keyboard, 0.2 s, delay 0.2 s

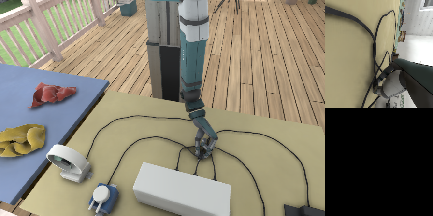R 116 633 365, -37 65 -67, 89 5 -45, 0, tips 11 39 124, 15 62 125, 6 45 63. Camera 646, -3 72 70, 100 5 0

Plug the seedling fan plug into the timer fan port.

> r27 w4 index 0 -1 0
